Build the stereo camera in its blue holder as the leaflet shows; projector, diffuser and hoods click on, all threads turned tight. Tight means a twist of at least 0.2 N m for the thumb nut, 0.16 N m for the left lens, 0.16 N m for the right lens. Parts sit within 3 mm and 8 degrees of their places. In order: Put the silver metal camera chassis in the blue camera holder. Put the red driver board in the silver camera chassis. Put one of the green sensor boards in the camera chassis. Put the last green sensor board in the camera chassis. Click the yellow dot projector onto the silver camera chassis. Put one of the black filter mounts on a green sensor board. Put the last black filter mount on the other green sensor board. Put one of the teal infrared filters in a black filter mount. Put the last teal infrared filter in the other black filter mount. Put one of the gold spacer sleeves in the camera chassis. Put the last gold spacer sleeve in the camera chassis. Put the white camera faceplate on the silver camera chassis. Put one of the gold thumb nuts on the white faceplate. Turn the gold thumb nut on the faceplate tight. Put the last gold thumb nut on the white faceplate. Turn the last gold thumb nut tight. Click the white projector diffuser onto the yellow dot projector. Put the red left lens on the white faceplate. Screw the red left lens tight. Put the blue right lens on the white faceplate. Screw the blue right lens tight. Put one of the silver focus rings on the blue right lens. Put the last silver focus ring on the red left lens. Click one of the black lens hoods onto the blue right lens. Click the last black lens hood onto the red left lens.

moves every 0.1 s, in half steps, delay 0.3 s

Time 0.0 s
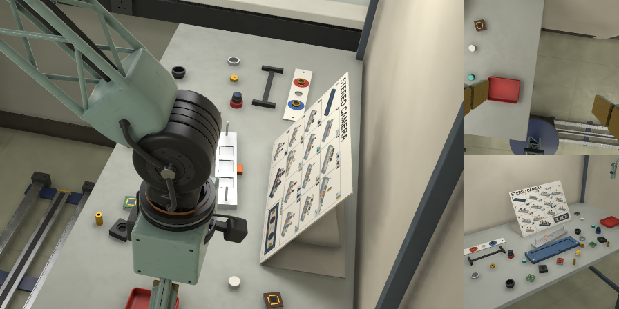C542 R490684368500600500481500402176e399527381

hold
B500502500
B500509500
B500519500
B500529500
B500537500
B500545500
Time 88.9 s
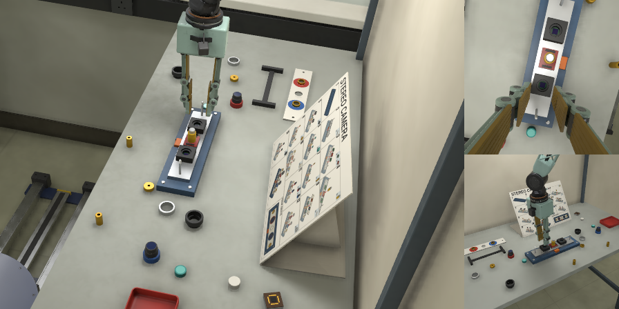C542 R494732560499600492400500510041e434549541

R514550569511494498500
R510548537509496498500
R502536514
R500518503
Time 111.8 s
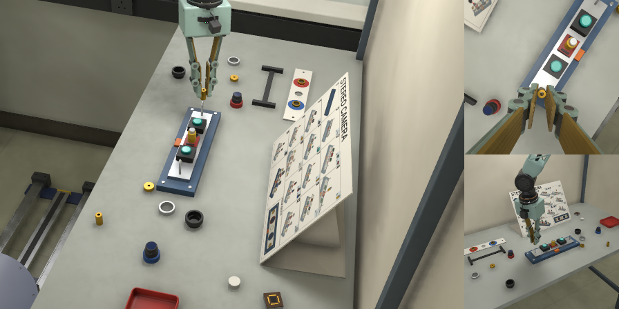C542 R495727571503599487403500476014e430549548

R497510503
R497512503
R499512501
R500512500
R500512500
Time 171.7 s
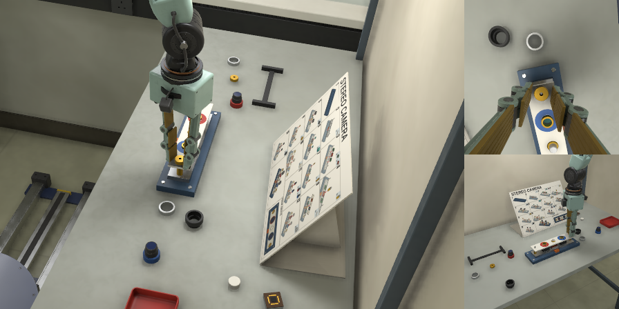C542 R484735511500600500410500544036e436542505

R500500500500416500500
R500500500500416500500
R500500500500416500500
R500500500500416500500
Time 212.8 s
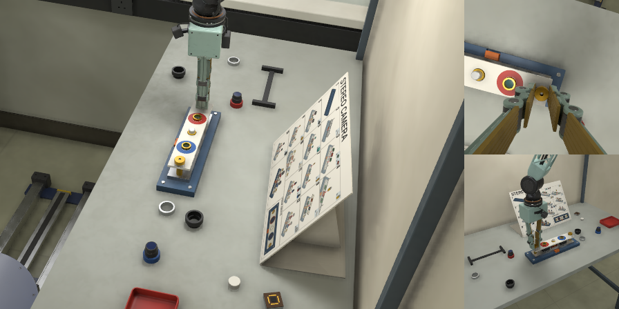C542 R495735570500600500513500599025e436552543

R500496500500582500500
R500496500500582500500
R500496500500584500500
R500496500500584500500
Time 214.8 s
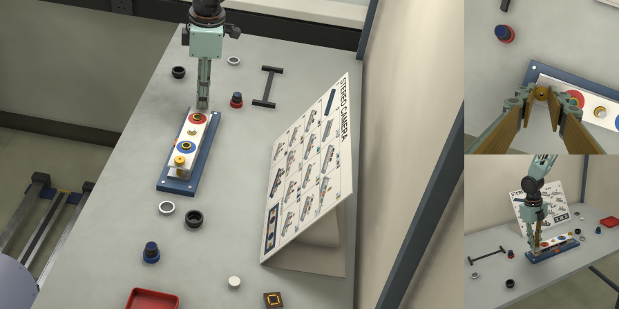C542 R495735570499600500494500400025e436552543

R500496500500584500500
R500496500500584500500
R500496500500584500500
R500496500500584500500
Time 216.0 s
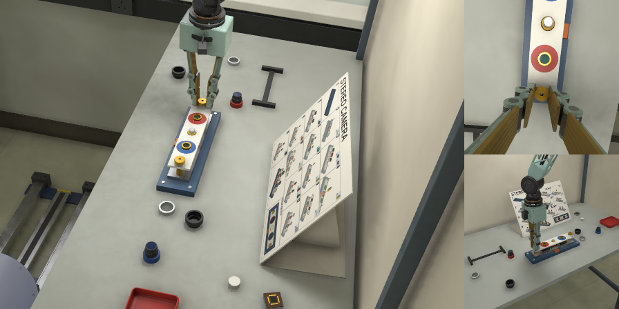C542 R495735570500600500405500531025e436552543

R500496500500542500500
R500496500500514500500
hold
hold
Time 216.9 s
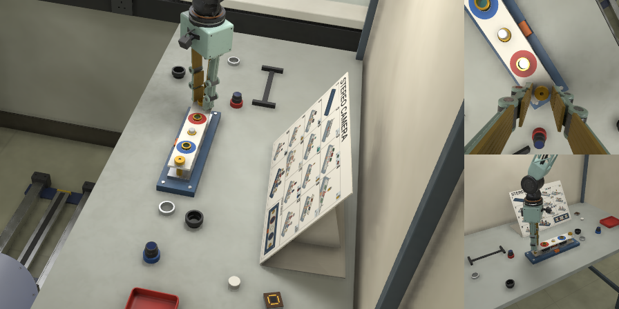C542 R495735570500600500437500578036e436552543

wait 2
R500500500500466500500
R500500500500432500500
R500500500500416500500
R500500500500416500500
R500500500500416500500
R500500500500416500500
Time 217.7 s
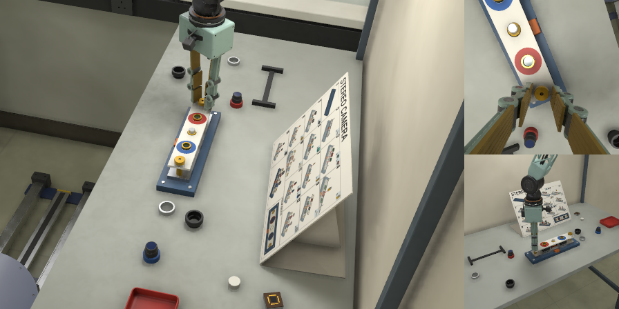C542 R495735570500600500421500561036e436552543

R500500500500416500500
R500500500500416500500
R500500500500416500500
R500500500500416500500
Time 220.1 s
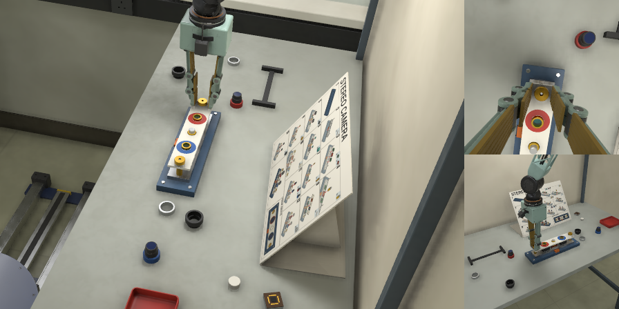C542 R495735570500600500599500488036e436552543

R500500500500418500500
R500500500500416500500
R500500500500416500500
R500500500500416500500
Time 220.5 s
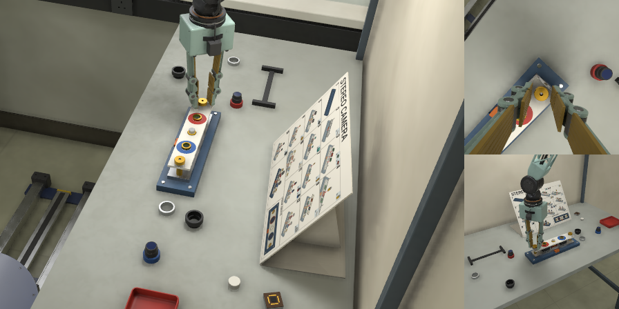C542 R495735570500600500588500547036e436552543

R500500500500416500500
R500500500500416500500
R500500500500418500500
R500500500500428500464
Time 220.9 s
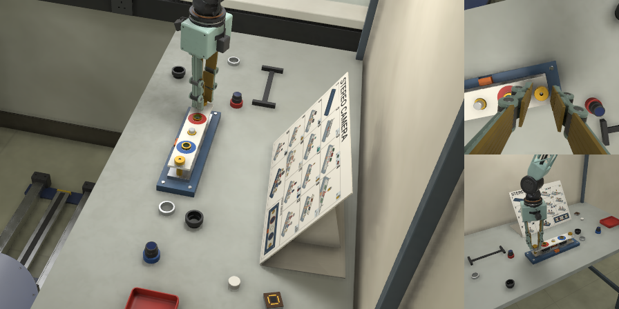C542 R495735570500600500551500586036e436552543

R500500500500458500500
R500500500501486501500
hold
hold
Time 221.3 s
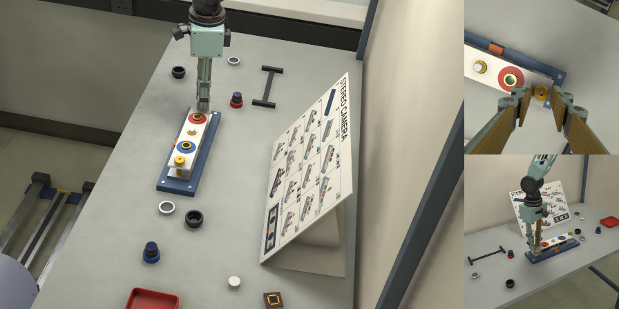C542 R495735570500600500488500599036e436552543

hold
hold
hold
R500500500500534500500
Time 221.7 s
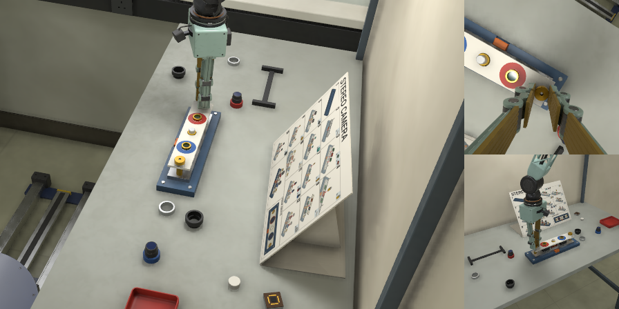C542 R495735570499600500481500598025e436552543

R500500500500568500500
R500500500499584499500
R499500501499584499500
R499500501500584500500
R500500500501584501500
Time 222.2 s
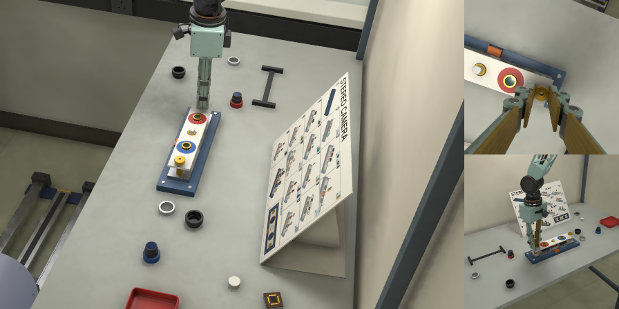C542 R495735570499600500498500600025e436552543

R500500500500584500500
R500500500500584500500
R500500500500584500500
R500500500500584500500
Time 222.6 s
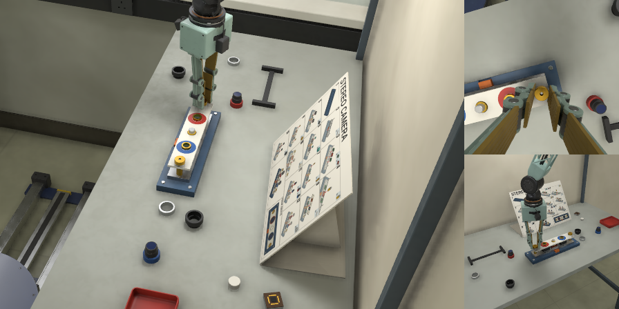C542 R495735570500600500556500583025e436552543

R500500500500584500500
R500500500500582500500
R501500501500584500500
R501500501500584500500
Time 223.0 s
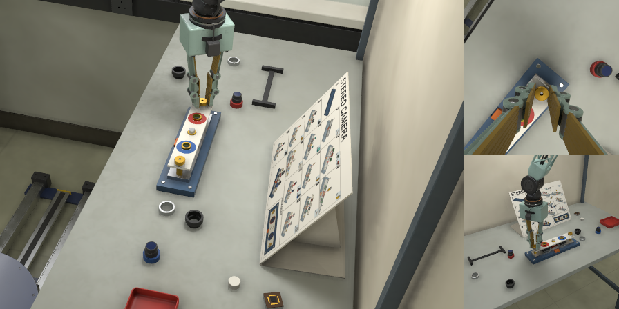C542 R495735570500600500593500536025e436552543

R501500501500584500500
R500500500501584499500
R500500500500584500500
R500500500500584500500
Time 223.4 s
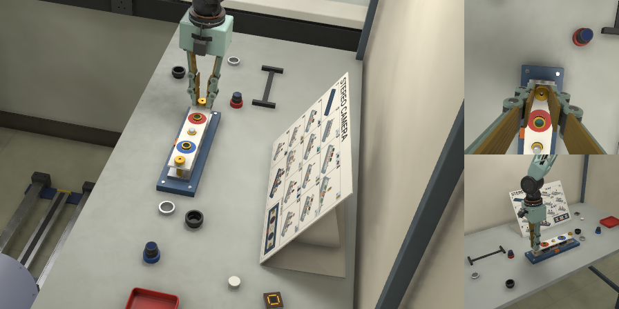C542 R495735570500600500595500468025e436552543

R501500501500584500500
R500500500500584500500
R500498500500584500500
R500498500500584500500
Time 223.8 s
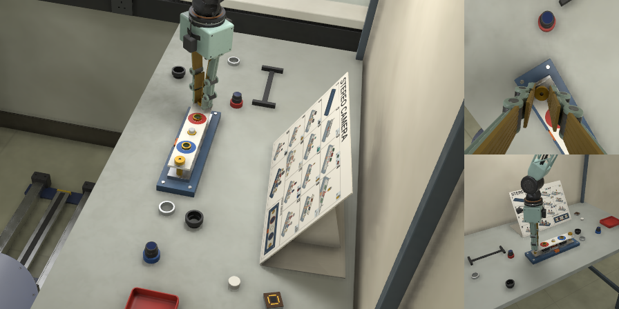C542 R495735570500600500565500424025e436552543

R500498500500584500500
R500498500500584500500
R500498500500584500500
R500498500500584500500
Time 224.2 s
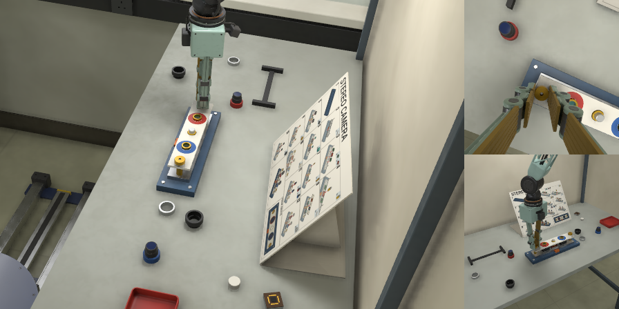C542 R495735570500600500502500400025e436552543

R500498500500584500500
R500498500500584500500
R500498500500582500500
R500498500500584500500
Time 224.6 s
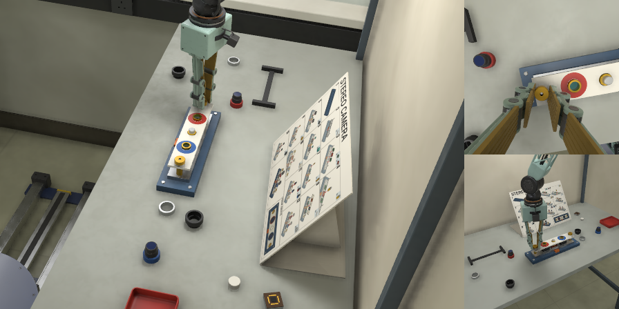C542 R495735571500600500444500417025e436552543

R500498500500584500500
R500498500500584500500
R500498500500584500500
R500498500500584500500
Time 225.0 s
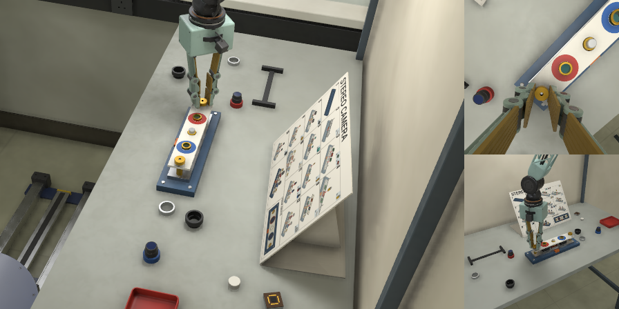C542 R495735571500600500407500464025e436552543

R500498500499584501500
R500498500499584501500
R500498500500584500500
R500498500501574499511
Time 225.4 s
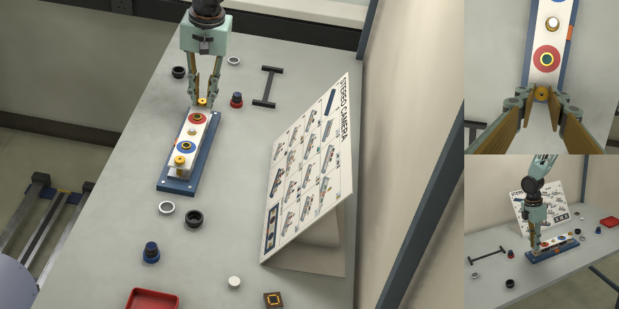C542 R495735571500600500403500525025e436552543

R500498500501544499500
hold
hold
hold
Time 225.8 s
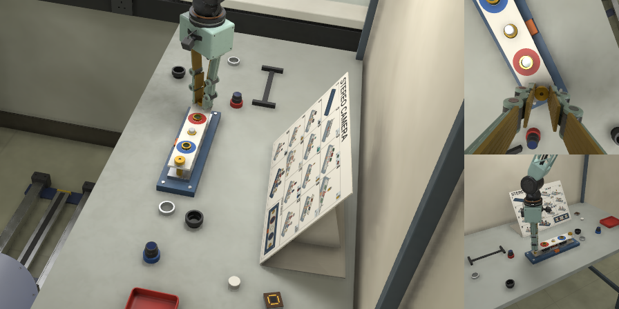C542 R495735570500600500433500575025e436552543

hold
hold
R500500500500466500500
R500500500500432500500
R500500500500414500500
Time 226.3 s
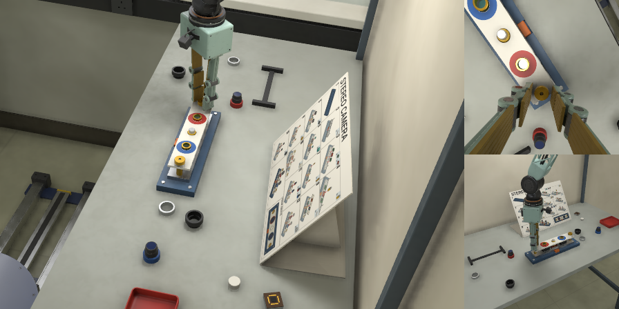C542 R495735571500600500438500579036e436552543

R500500500500414500500
R500500500500416500500
R500500500500416500500
R500500500500416500500
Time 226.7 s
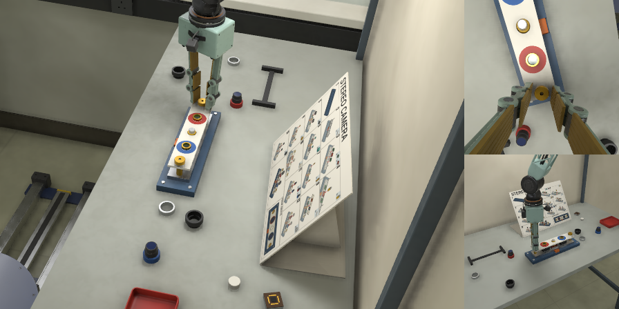C542 R495735571500600500413500549036e436552543

R500500500500416500500
R500500500500418500500
R500500500500418500500
R500500500500416500500
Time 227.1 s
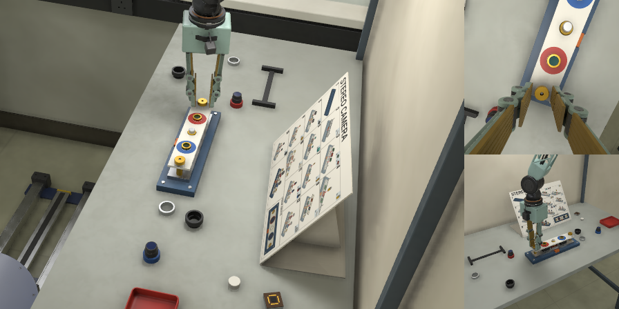C542 R495735571500600500401500490036e436552543

R500500500500416500500
R500500500500416500500
R500500500500416500500
R500500500500416500500
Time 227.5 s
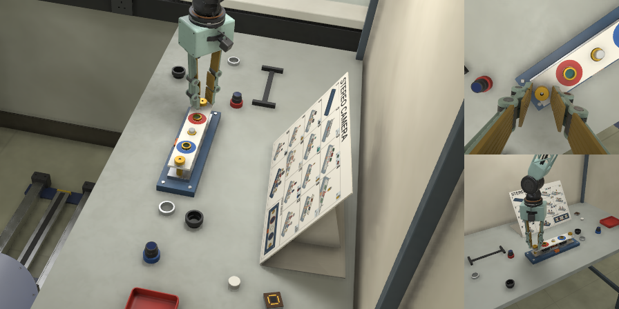C542 R495735571500600500424500434036e436552543

R500500500500416500500
R500500500500416500500
R500500500500416500500
R500500500500416500500
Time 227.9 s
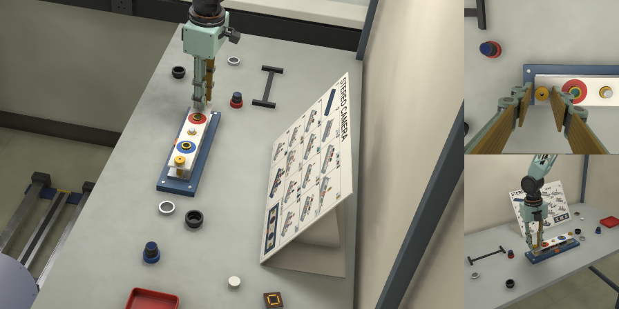C542 R495735571500600500469500405036e436552543

R500500500500418500500
R500500500500416500500
R500500500500416500500
R500500500500416500500
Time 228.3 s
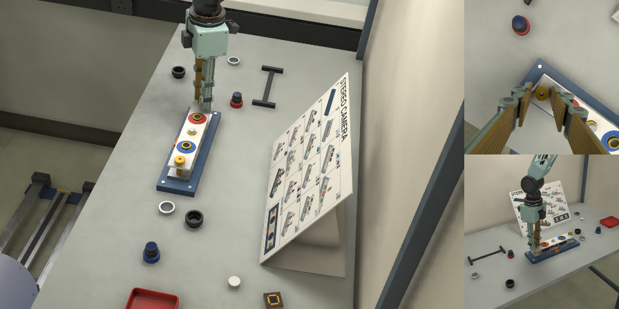C542 R495735571500600500537500407036e436552543

R500500500500416500500
R500500500500416500500
R500500500500416500500
R500500500500416500500
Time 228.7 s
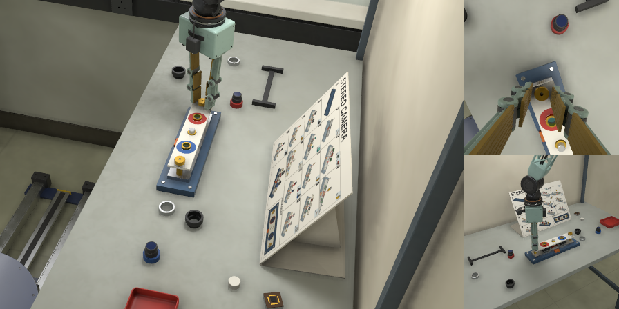C542 R495735571500600500583500445036e436552543

R500500500500416500500
R500500500500416500500
R500500500500416500500
R500500500500416500500
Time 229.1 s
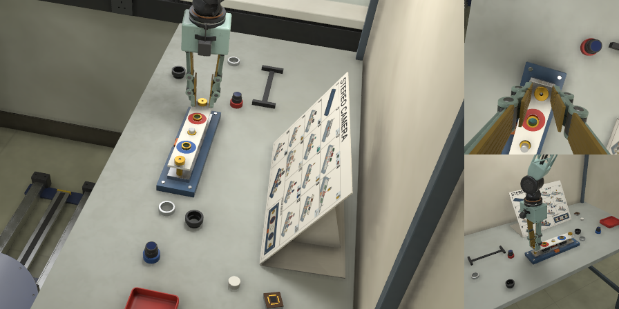C542 R495735571500600500600500503036e436552543

R500500500500418500500
R500500500500418500500
R500500500500416500500
R500500500500416500500
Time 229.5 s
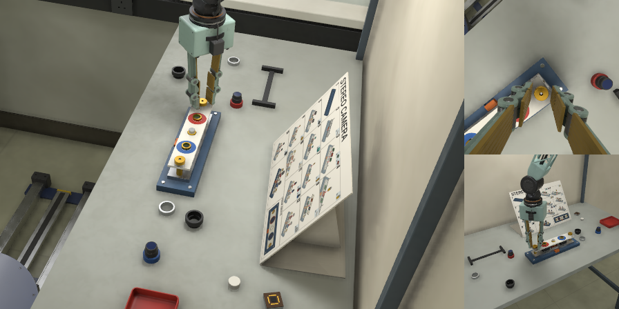C542 R495735571500600500580500560036e436552543

R500500500500416500500
R500500500500416500500
R500500500501426501464
R500500500501458501500
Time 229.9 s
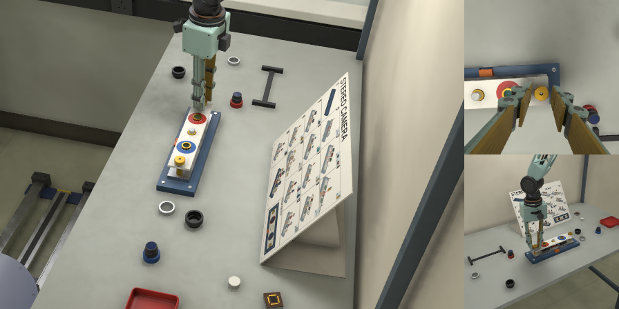C542 R495735571500600500538500593036e436552543

R500500500500486500500
hold
hold
hold
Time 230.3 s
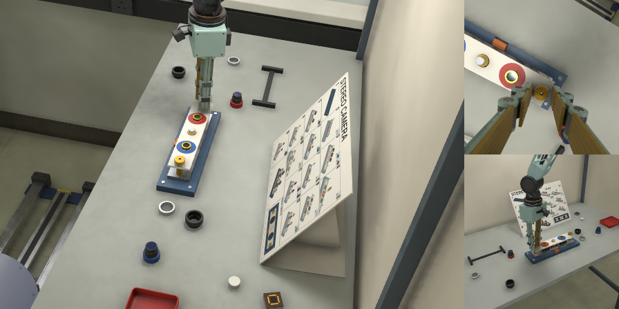C542 R495735571499600500482500598033e436552543

hold
hold
R500500500500534500500
R500500500500568500500
R500500500500584500500
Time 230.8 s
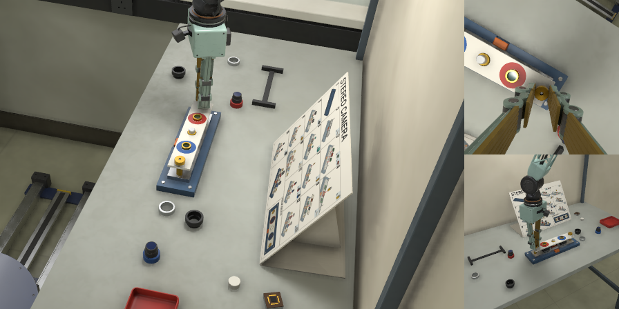C542 R495735571500600500481500598025e436552543

R499500501500584500500
R499500501500584500500
R499500501500584500500
R500500500500584500500
